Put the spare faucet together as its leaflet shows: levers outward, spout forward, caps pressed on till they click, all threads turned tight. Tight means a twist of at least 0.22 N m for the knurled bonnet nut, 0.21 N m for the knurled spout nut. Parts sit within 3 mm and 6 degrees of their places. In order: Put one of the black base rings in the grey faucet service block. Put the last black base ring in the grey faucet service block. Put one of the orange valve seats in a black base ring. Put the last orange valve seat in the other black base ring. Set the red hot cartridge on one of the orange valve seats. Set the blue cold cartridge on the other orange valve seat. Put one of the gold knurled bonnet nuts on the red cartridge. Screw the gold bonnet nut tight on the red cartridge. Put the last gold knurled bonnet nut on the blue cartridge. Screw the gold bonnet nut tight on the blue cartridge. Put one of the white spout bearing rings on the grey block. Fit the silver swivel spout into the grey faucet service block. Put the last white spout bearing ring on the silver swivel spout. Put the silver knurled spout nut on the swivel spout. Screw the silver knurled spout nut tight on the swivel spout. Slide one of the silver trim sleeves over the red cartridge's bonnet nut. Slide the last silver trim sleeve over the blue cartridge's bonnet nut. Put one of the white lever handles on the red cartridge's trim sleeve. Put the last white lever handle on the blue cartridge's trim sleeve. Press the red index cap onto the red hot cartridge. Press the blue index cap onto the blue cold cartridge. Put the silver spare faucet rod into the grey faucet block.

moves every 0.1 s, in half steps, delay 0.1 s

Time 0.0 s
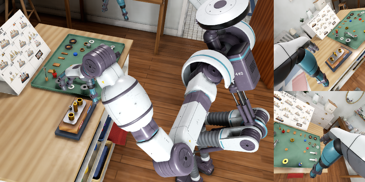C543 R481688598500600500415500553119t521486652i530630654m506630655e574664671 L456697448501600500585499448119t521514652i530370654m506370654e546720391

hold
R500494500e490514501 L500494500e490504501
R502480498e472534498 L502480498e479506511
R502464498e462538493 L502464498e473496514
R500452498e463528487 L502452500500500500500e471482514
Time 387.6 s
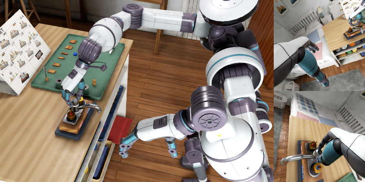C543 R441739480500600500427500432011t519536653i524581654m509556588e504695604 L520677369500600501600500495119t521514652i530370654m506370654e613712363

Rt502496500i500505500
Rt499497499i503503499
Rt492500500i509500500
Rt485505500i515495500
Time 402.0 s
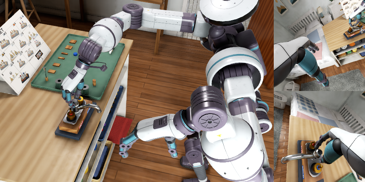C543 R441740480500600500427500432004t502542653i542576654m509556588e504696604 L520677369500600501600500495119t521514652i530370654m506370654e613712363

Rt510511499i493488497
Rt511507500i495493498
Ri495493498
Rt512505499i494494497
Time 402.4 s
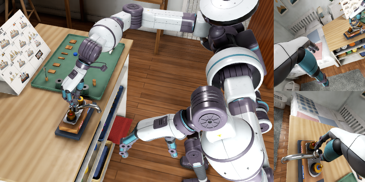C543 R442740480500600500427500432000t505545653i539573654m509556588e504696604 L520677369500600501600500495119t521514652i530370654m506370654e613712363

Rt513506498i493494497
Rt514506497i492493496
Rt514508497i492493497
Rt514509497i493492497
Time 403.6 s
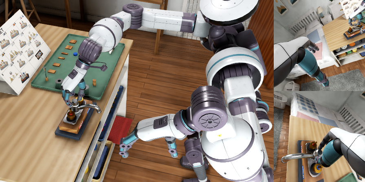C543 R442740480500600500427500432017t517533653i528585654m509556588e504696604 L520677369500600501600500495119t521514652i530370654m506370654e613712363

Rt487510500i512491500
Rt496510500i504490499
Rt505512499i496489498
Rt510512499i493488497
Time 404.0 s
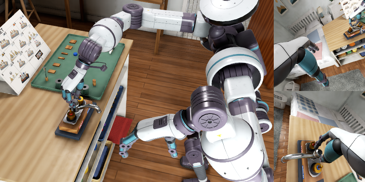C543 R441740480500600500427500432001t503543653i541574654m509556588e504696604 L520677369500600501600500495119t521514652i530370654m506370654e613712363

Rt511507500i495492498
Rt511506500i495493498
Rt512506499i495494497
Rt512505498i493494497
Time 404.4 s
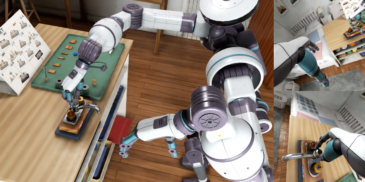C543 R441740480500600500427500432000t506544653i538573655m509556588e504696604 L520677369500600501600500495119t521514652i530370654m506370654e613712363

Rt514506498i493494497
R500500500t515507498i492493497
Rt515508498i492493497
Rt515509497i493492497
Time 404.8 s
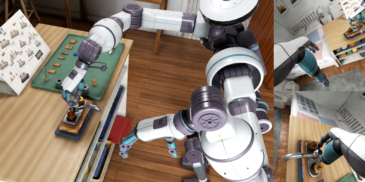C543 R441740480500600500427500432006t510540653i531578655m509556588e504696604 L520677369500600501600500495119t521514652i530370654m506370654e613712363

Rt514510497i495491497
Rt510509497i498491497
Rt508503499i499498499
Rt507496500i499505500
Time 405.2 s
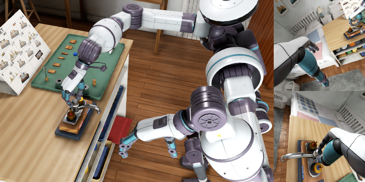C543 R441740480500600500427500432010t515537652i524579654m509556588e504696604 L520677369500600501600500495119t521514652i530370654m506370654e613712363

Rt506495500i499506500
hold
hold
hold
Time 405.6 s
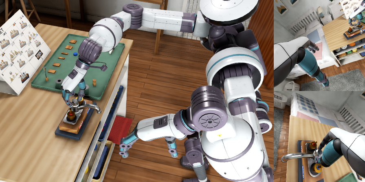C543 R442740480500600500427500432018t521532652i523585654m509556588e504696604 L520677369500600501600500495119t521514652i530370654m506370654e613712363

hold
Rm500500501
Rt500499501i499499500m500499505
hold
R500500500500498500500m500500503
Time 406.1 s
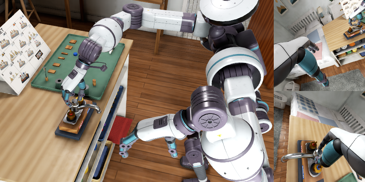C543 R441740480500600500427500432018t521531653i523585654m509555591e504696604 L520677369500600501600500495119t521514652i530370654m506370654e613712363

R500502500500488500500m500500502
R500502498500478500500m500500501
R498502498500474500500
R498502500500474500500
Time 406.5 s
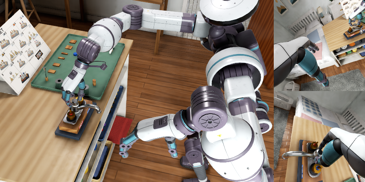C543 R441740480500600500436500423018t521531653i523585654m509555593e504698604 L520677369500600501600500495119t521514652i530370654m506370654e613712363

R498502500500474498500
R498502498500476498500
R500502498498484500500
hold
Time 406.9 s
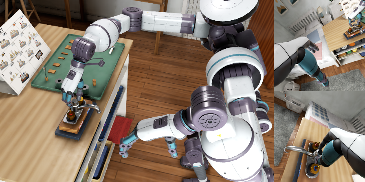C543 R441741480500600500450500413018t521531653i523585654m509555593e504700603 L520677369500600501600500495119t521514652i530370654m506370654e613712363

R500498502500500500500
hold
Rt500501500
Rt500505500i500497500
hold
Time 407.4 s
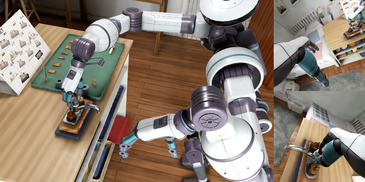C543 R441740480500600500450500413017t521532653i523585654m509555593e504700603 L520677369500600501600500495119t521514652i530370654m506370654e613712363

Rt500504500
Rt500499500i500497501
Ri500497501
Ri501496500
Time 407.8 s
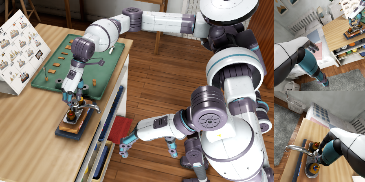C543 R441740480500600500450500413014t521534653i523582655m509555593e504700603 L520677370500600501600500495119t521514652i530370654m506370654e613712363

Ri501493500
Rt501510498i502490497m500500498
Rt502520495i503481494m500499496
Rt503528491i505474489
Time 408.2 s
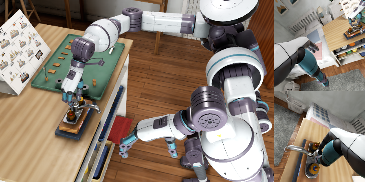C543 R441740480500600500450500413011t522535653i524578655m509554591e504700603 L520677369500600501600500495119t521514652i530370654m506370654e613712363

Ri504474490m500500496
Rt502526492i504474490m500500496
Rm500500496
Rm500500496
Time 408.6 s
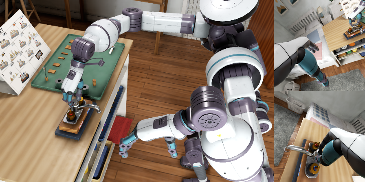C543 R441740480500600500450500413010t521536653i524578655m509554586e504700603 L520677369500600501600500495119t521514652i530370654m506370654e613712363

hold
Rm500500496
hold
Rm500500496
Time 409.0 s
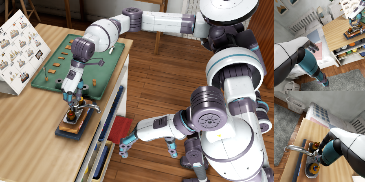C543 R441740480500600500450500413010t521536653i524578655m509554582e504700603 L520677369500600501600500495119t521514652i530370654m506370654e613712363

hold
hold
Rm500502499
R502498500
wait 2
R502498500500506500500e500488502
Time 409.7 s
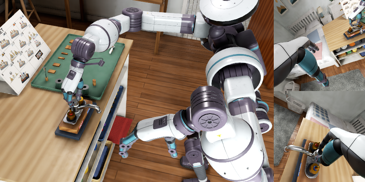C543 R441740480500600500450500413010t521536653i524578655m509556579e504700604 L520677369500600501600500495119t521514652i530370654m506370654e613712363

R502498500500512500500
R502498500500514500500
R502498500500516500500
R502498500502516500500
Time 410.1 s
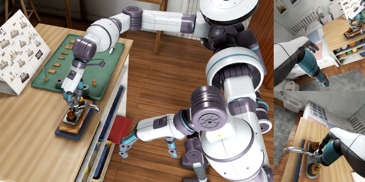C543 R441740480500600499443500418010t519536653i524578655m509556579e504698604 L520677369500600501600500495119t521514652i530370654m506370654e613712363

R502498500502516500500t506526492
R502498500500516500500
R502496502500516500500
R500496502500516500500
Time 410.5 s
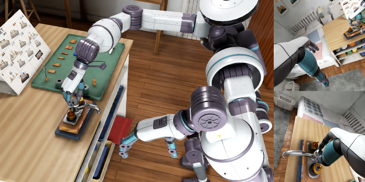C543 R441741480500600499433500426010t518536653i525578655m509556579e504697604 L520677369500600501600500495119t521514652i530370654m506370654e613712363

R500498502502516500500t509525492
R500496502502516500500e498484494
R500496502502516500500
R500496502500514500500t511526492i503475491
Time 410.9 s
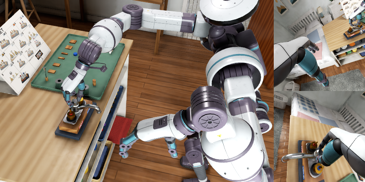C543 R441740480500600500425500434010t517537652i525577655m509556579e504695604 L520678369500600501600500495119t521514652i530370654m506370654e613712363

R500496502500510500500
R500498502502506500500
R500498502502506500500t513526492
R500498502502508500500
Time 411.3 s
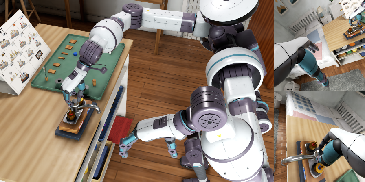C543 R441740480500600500422500438010t516537652i526577655m509556579e504695603 L520677369500600501600500495119t521514652i530370654m506370654e613712363

R500498502502508500500
R502498502500506500500t514526492
R500500500500500500500
Rt515526492
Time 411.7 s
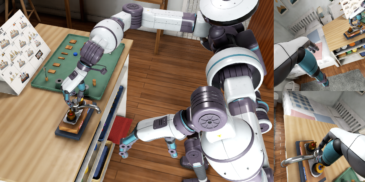C543 R441740480500600499419499441009t516537652i526577655m509556579e504695603 L520677369500600501600500495119t521514652i530370654m506370654e613712363

hold
Rt515527491
hold
Rt513522494i501480493
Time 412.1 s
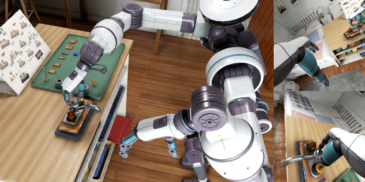C543 R441740480500600500420499440010t517536653i526577655m509556579e504695603 L520677369500600501600500495119t521514652i530370654m506370654e613712363

Rt505508498i500492498
Rt499500500i500501500
Rt500499500
Ri500501500
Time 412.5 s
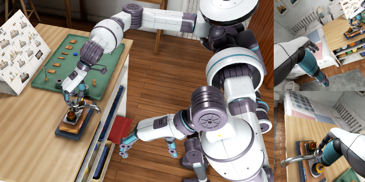C543 R441740480500600500420500440013t516534653i526579655m509556579e504695603 L520677369500600501600500495119t521514652i530370654m506370654e613712363

Rt501500500
Rt501498500i500502500
Rt502494500i499507500m500499503
Rt504490500i497512499m500499507
Rt504489500i496513499m500500507
Rt503489500i497511499m500500507
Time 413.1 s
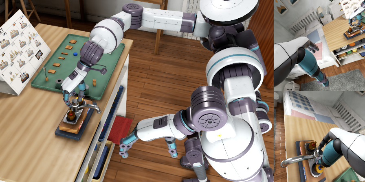C543 R441740480500600500420500440024t519527653i524588655m509555583e504695603 L520677369500600501600500495119t521514652i530370654m506370654e613712363

Rt501494500i498507500m500500507
hold
Rm500499504
R500498500
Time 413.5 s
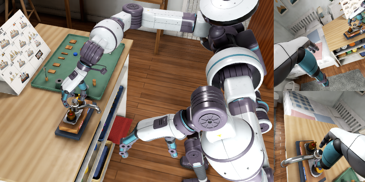C543 R441740480500600500420500440036t521519653i522597654m509555591e504695603 L520677369500600501600500495119t521514652i530370654m506370654e613712363

R500488500t501500500
R500474502
R501466510500502500500
R502464524500504500500
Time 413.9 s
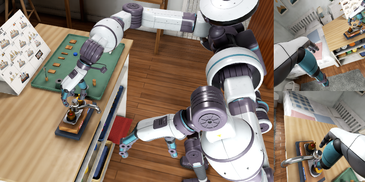C543 R441737480500600500420500440036t521519653i522597654m509554592e504693604 L520677369500600501600500495119t521514652i530370654m506370654e613712363

R505476550500510500500e507482543
R505492577500516500500e512490565
R506508593500520500500e517496577
R506514595500520498500
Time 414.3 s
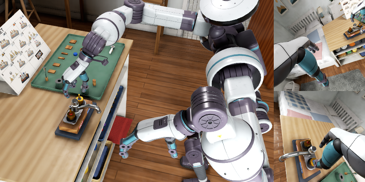C543 R442733493499600500415499448036t522519653i522597654m509554592e507691616 L520678369500600501600500495119t521514652i530370654m506370654e613712363

R508514593500520498500
R508522593502520498500
R506524593502520500500e525506570
R506528593502520500500e527504568
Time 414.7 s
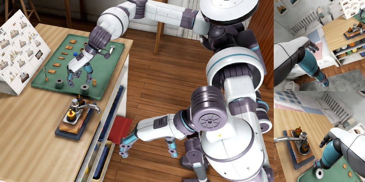C543 R444737513499600499408499461036t522519653i522597654m509554592e512693633 L520677369500600501600500495119t521514652i530370654m506370654e613712363

R506534589502520498500e528512564
R507540579502518498500e526518556
R506546561502514498500e521522542
R503548544500510500500e518522531
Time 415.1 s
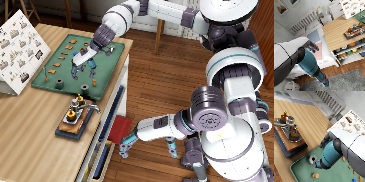C543 R445745531499600500403499475036t522519653i522597654m509554592e518696645 L520677370500600501600500495119t521514652i530370654m506370654e613712363

R502544524
R501532510
R500518502
hold
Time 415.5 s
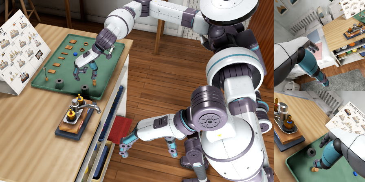C543 R446753536499600500403499478036t522519653i522597654m509554592e519700648 L520677369500600501600500495119t521514652i530370654m506370654e613712363

R500500500
hold
R500502500
R499508492
R495516482502500498500
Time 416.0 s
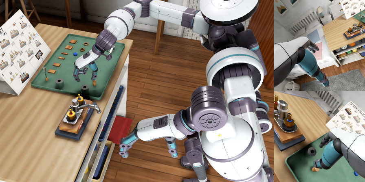C543 R446754535499600500403499478036t522519653i522597654m509554592e519701647 L520677370500600501600500495119t521514652i530370654m506370654e613712363

R494522474
R494524472
R497526482
R500526494e497510492
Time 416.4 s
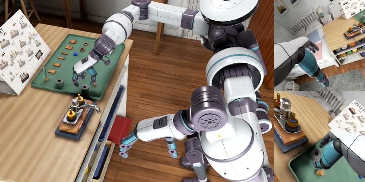C543 R445759530501600501403501478036t522519653i522597654m509554592e517703642 L520677369500600501600500495119t521514652i530370654m506370654e613712363

R500524500e500506500
R500520500
R500516500
R500510500
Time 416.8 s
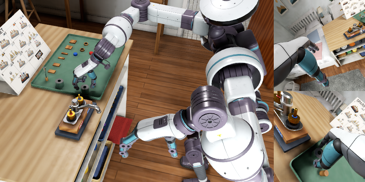C543 R445764530500600501403501478036t522519653i522597654m509554592e517705642 L520677369500600501600500495119t521514652i530370654m506370654e613712363

hold
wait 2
Rt500503500i500497500
Rt500505500i500495500
hold
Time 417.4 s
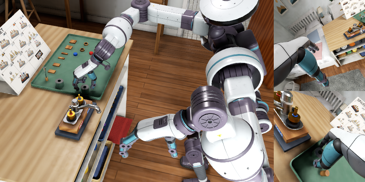C543 R445764530500600501403500478034t522520653i522596654m509554592e517705642 L520677369500600501600500495119t521514652i530370654m506370654e613712363

Rt500504500i501496500
Rt500503500i501496500
Rt500503500i501496500
Rt500503500i500496500
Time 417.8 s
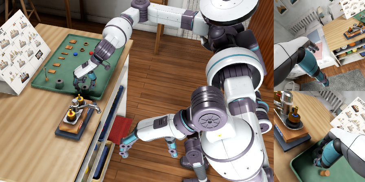C543 R445764530500600501403500478027t522525653i522590654m509554592e517705642 L520677369500600501600500495119t521514652i530370654m506370654e613712363

Rt500503500i500496500
Rt500499500i500501500
Rt500503500i500497500
Rt501507499i501493499m500500497
Rt501511498i501489498m500499496
hold
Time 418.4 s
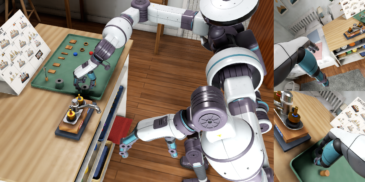C543 R445764530500600501403500478023t522527653i522587655m509554590e517705642 L520677369500600501600500495119t521514652i530370654m506370654e613712363

Rt500512498i501488498m500500496
Rm500500496
Rm500500496
Rm500500496
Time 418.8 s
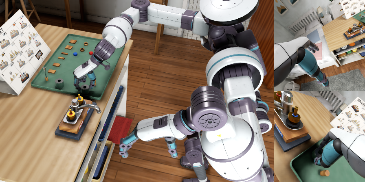C543 R445764530500600501403500478022t521528653i522587655m509554585e517705642 L520677369500600501600500495119t521514652i530370654m506370654e613712363

hold
Rm500500496
hold
hold
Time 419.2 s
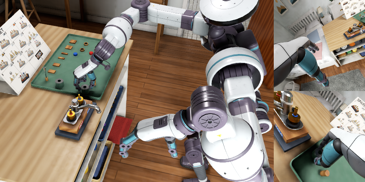C543 R445764530500600501403500478022t521528653i522587655m509554581e517705642 L520677369500600501600500495119t521514652i530370654m506370654e613712363

Rm500501498
hold
R498502500
Rm500501499
hold
R500502500
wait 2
R500492500
R500480500
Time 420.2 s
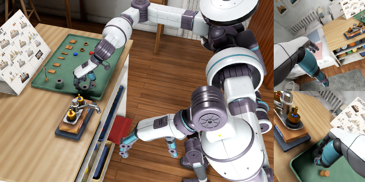C543 R445764530500600501403500478023t521528653i522587655m509555578e517705642 L520677369500600501600500495119t521514652i530370654m506370654e613712363

R498460498
R498444494e496468496
R497428480500502500500e491458485
R496420464e484456471
